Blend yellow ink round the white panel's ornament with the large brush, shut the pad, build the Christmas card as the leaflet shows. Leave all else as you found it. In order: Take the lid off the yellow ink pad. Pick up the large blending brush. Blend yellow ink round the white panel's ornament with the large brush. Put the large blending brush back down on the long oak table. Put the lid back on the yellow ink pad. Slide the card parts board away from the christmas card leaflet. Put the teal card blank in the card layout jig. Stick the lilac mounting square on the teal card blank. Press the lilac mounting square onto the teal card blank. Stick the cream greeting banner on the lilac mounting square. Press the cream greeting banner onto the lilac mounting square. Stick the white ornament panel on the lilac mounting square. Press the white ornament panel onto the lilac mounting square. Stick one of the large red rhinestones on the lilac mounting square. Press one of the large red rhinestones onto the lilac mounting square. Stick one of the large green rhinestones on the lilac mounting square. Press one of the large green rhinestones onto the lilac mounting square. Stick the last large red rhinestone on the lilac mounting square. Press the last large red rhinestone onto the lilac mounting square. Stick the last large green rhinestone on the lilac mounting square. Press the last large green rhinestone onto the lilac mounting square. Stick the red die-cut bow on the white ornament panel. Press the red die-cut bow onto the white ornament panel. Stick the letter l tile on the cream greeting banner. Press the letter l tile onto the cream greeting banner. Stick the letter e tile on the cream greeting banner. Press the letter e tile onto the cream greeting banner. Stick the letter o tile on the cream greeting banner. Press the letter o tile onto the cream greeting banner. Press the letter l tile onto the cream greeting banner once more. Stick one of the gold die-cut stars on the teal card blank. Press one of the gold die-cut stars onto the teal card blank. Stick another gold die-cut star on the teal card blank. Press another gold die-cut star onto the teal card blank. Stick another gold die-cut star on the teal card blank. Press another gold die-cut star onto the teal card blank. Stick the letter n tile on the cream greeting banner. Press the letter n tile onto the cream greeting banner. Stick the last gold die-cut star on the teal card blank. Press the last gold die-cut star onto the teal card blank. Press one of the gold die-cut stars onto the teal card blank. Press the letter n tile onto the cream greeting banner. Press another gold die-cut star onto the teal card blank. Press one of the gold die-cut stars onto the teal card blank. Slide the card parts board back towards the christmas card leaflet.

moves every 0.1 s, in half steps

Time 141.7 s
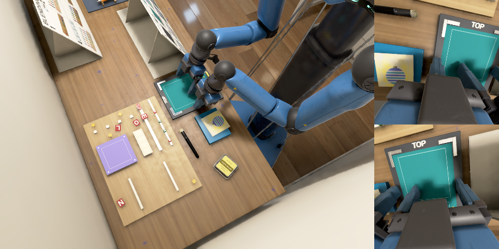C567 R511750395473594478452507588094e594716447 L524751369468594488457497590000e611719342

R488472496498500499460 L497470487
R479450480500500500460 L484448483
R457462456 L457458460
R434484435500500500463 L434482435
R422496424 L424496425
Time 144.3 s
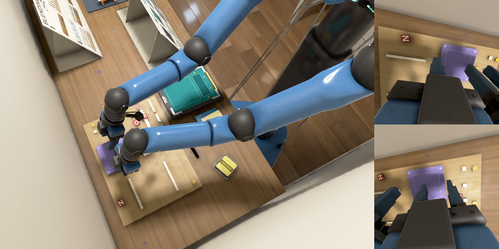C567 R442740325474593476451508587050e519690390 L455740299468594487455496589000e553688323

R500500500
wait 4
R499498502 L499500502
hold
hold
hold
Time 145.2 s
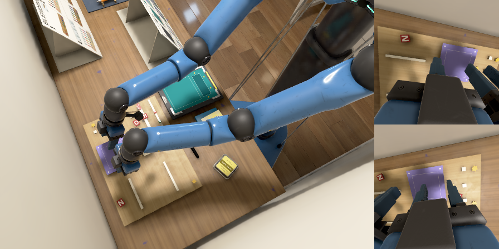C567 R442740325474593476451508587050e519690390 L455740300468594487455496589000e552688323

R500522500499500497500 L500524500
R500544500 L499548502498502499500
R498540499 L499546502
R499526497 L497526501
R500516500 L500514500
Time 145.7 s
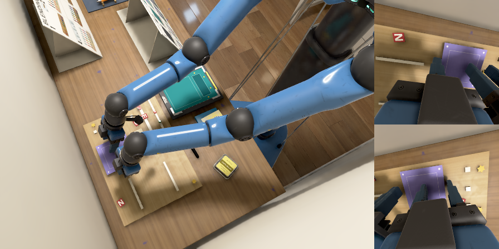C567 R442749325475594476451509587050e518689390 L455750300468594487455497589000e552687323

R504510502 L502508501
R504504497 L500504504
R504500493 L496502507
R504498493 L495500509
R504500496 L495500509
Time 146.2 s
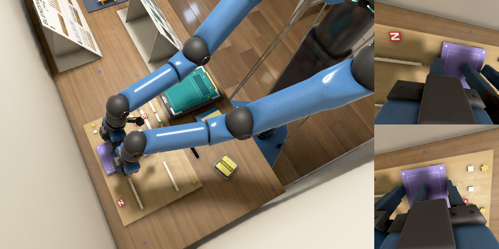C567 R442750324475594476451509587051e519689390 L454751301468594487455497589000e551686324

R504500496
R505498491
R505498491
hold
hold
hold
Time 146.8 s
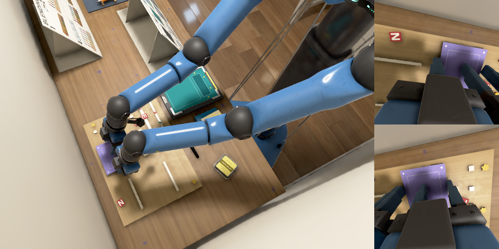C567 R443750324474594477451508587051e519689389 L454751301469594486455498589000e551686324

R503488495 L498490508
R504478496 L500478509
R511466501 L504466513
R517462515 L517462515
R535472533 L536472532
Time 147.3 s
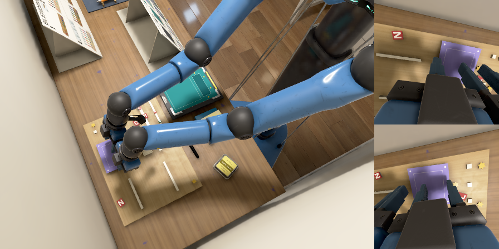C567 R444744324475594476451509587050e521691391 L455745303468594487455497589000e553689325

R553488550 L554488548
R562496559 L563496557
R564496559 L564498559
R564498559 L564500559
R562500558 L563500557
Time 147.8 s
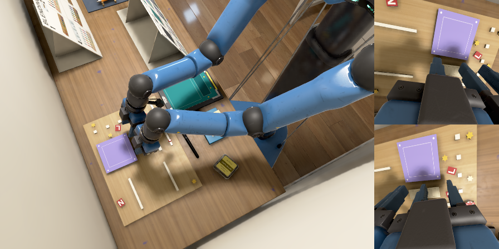C567 R459741338474593475451509587050e535707404 L470742317468594487455497589000e568704333

R563502557 L563500557
R563500557 L564500559
R565498558 L564500559
R565498558 L563498557
R562500559 L563500557
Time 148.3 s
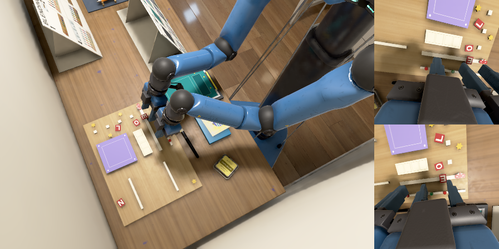C567 R478741356474593475451509587050e551716417 L489742335468594487455497589000e584712339

R562500559 L562500559
R563500557 L562500559
R563500557 L563500557
R562500559 L563498557501502498500
R562498559 L561498556
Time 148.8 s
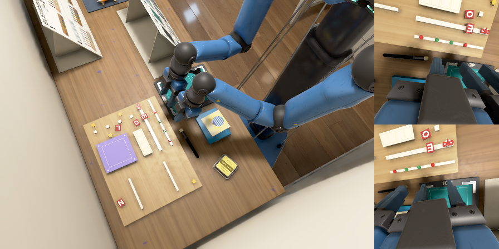C567 R495741372475594475451509587050e568720431 L506742351468594487456497590000e597717343

R561498556 L560500555
R557500551 L556500553
R546500541 L546500541
R532500530 L532500530
R517500515 L517498515
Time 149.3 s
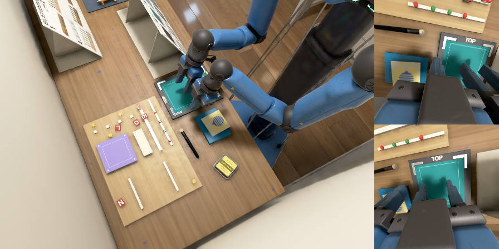C567 R509740384475594475451509587050e583719442 L519741363468594487456497590000e606719343

hold
hold
hold
hold
hold
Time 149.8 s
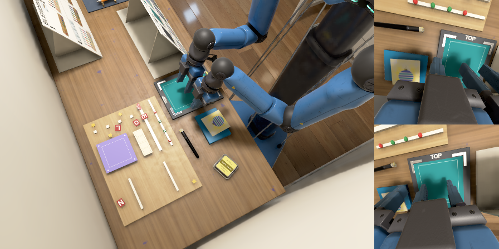C567 R510740386475594476451509587050e584719442 L520741364468594487456497590000e606719343

R467500472 L468500470
R434500444500502500500 L436500441
R420500432 L423500427
R422502433 L423500427
R425500435 L425498431
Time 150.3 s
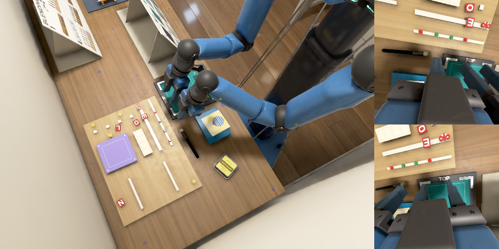C567 R494741372475594476452509587050e567720430 L505742349469594488456497590000e596717342

R427498436 L427494432
R426496438 L428494430
R425498435499502502500 L426496429499502502500
R423500434 L423498430
R423500434 L423498430
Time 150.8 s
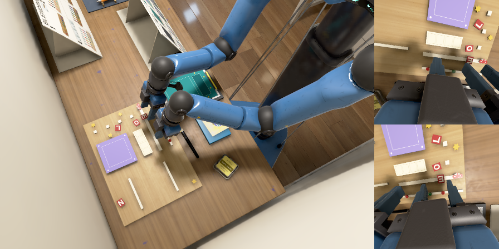C567 R473740354474594476452509588050e547714414 L485741330468594488457497590000e579710337

R423498434 L425498431
R425498435 L428496430
R424500437 L428496430
R426500438500502500500 L427496432
R434498444 L434498440
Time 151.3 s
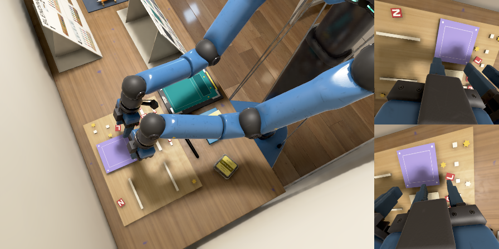C567 R452740335475594477453509588050e528701399 L465741310468594488457497590000e561698329

R446498452 L445498450
R461500467 L462496465
R475498478 L475496478
R489498490 L488496492
L496496498
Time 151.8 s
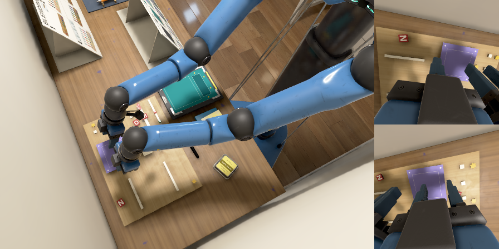C567 R443740327475594477453509588050e519691391 L455740301468594488457497590000e552688324

hold
hold
hold
hold
R497526501499500502500 L497528501500502500500
R497548501 L497552501502504501500
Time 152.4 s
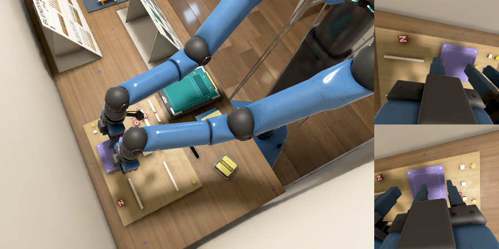C567 R442742327474594476453509588050e520691391 L455743301468594488458497590000e552687324

R497544501 L498546499
R498526499 L499528497
R500516500 L500516500
R503510499 L502510501
R504502497 L500504504
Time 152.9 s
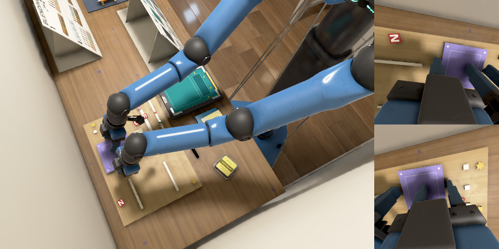C567 R442750327474594476453509588050e520691391 L454751301468594489459496591000e551687323

R503500495 L498500508
R504500493 L495498509
R504500493 L495500509
R504500493
R504498493 L499500506
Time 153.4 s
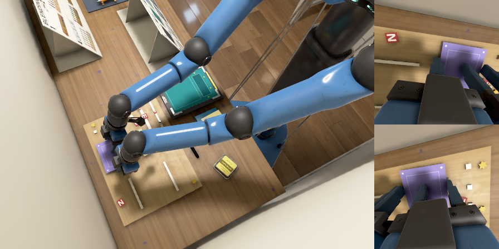C567 R443750325473594477453509588051e520690390 L454751302468594489458497591000e551686324

R504500493
R504500493
hold
hold
R504494493 L499496506
R504490493 L499490506
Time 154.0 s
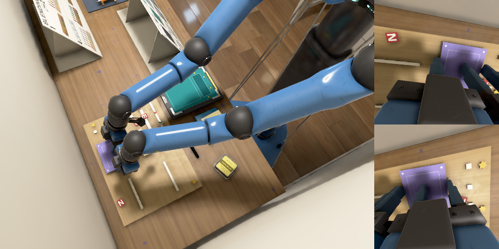C567 R443750325473594477453508588051e520690390 L454751302468594488458497591000e551686324

R503482495 L497484505
R504480496 L497480505
R504486496 L499486506
hold
hold
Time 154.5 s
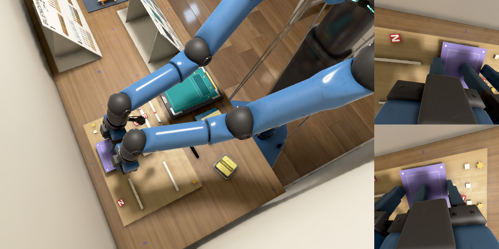C567 R443747325473594477453508588051e520691390 L454748302468594488458497591000e551686324

hold
R513482505 L508482515
R528468516 L523468530
R546474532 L542474546
R561488547 L556488558
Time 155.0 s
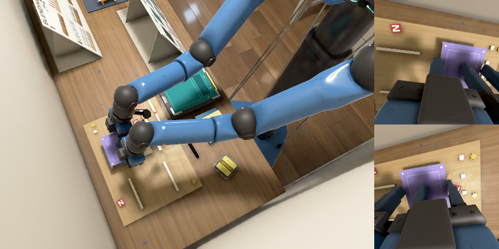C567 R450743331473594477453508588051e525697394 L460743308468594488458497591000e557693327

R566496551 L562496563502500501500
R566498551 L562498563
R564498550498498499500 L560498562
R567500550 L560498562
R567498550 L560500562
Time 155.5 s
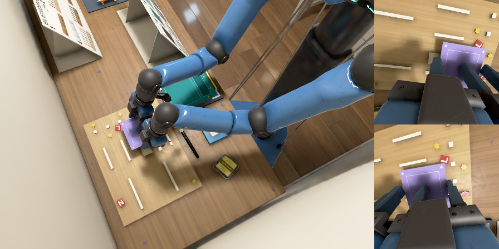C567 R467742347473593477453508588052e540711408 L477743324468594488458497591000e572706334

R566498551 L562498563502500501500
R566498551496498498500 L562498563
R566498551 L562498563
R566498551 L560498562503500499500
R566500551 L560498562
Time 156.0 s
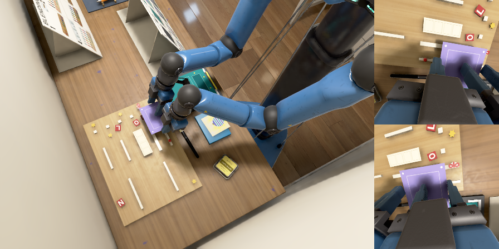C567 R484742363473593476453508588052e556718421 L495742339468594487457498590000e587714340

R564498550499498497500 L561498560
R566498551 L563498561
R566498551 L562498563504498502500
R566498551 L560498562
R563498548 L560498559
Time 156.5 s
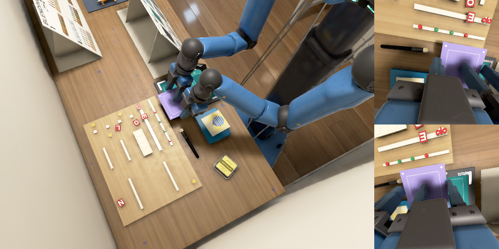C567 R500742378473593477452508587052e572720434 L512742355468594487456497590000e600718343

R560500546498498499500 L555498555
R549500536 L544498547
R535498524 L531498536
R520498510 L516498522
hold
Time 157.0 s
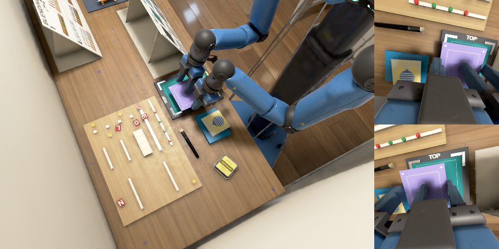C567 R509741386473593477452508587052e584719443 L521742363468594487456497590000e607719343

hold
R502500496
hold
hold
hold
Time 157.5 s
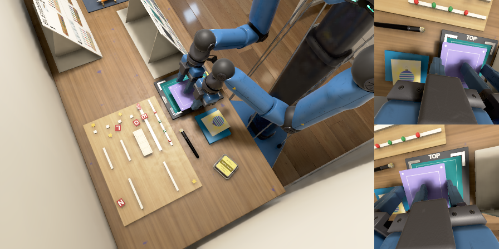C567 R509742386473593477452508587051e585719443 L521742363468594487456497590000e607719343

R492508507 L486508518
R481518520498502499500 L475518528502502501500
R478522525 L469522534
R479522523 L472520533502502501500
R489524512496500498500 L482520522
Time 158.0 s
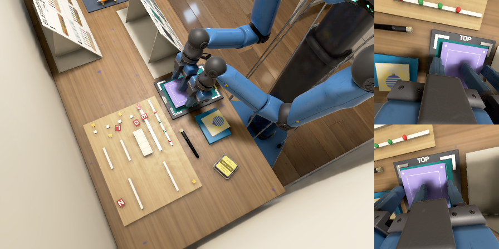C567 R504747392473593477453508588052e586718442 L515747369468594487457498590000e603718345

R499522502 L495520511504502502500
R502516496498500499500 L499516506
R503510495 L497510505
hold
hold
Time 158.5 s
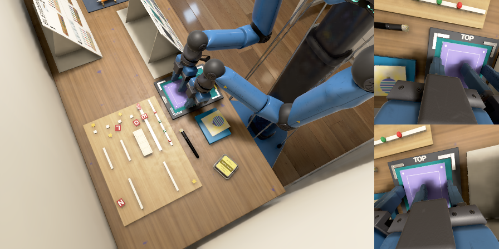C567 R504750392473593477453508588052e587718442 L515751369468594487458498591000e603718345

hold
R501500494 L497498505
L498498504
R499500497 L500498500
R499500502 L501498498
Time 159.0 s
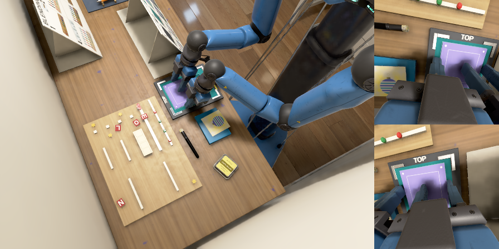C567 R504750392473593476453509588050e587718442 L515751369468594488458497591000e604718345

R498500504 L503498495
R497494505 L505500491
R496468503499498502500 L504500493
R493436496498494504500
R482416491495488509500
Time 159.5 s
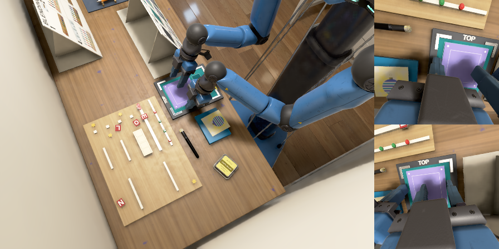C567 R502740393472592474450509586050e585719440 L516750368467594489458496591000e605718344

R471406486494480517500
R467402481492474521500
R465402480489472521500 L499496502
R464404477487472520500 L495476511499500497500
R463404477487470520500 L487460525501500494500
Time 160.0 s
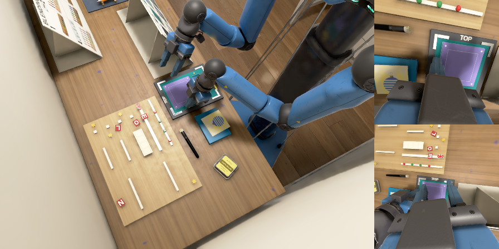C567 R493713387464583457428505570050e571720433 L515747370469594489458497591000e603718345

R461408476485468521500 L476466544504500488500
R461414476483468520500 L469484556503500486500
R466428478483472516500 L470504554502500487500
R473444482485478512500 L477518545501500489500
R482460486488484510500 L485518530502500492500
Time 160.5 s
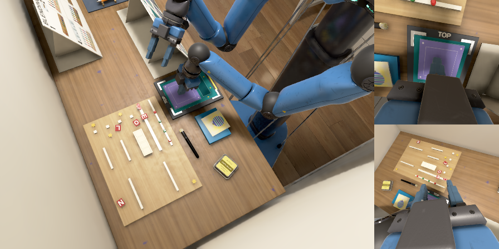C567 R484695382465570438413501550050e551718429 L508746382479597490458500591000e589713353

R489472490492488507500 L492514521503502495500
R496486494 L497514510
R499496497499500502500 L498516504
R500500500 L500516500
L500512500
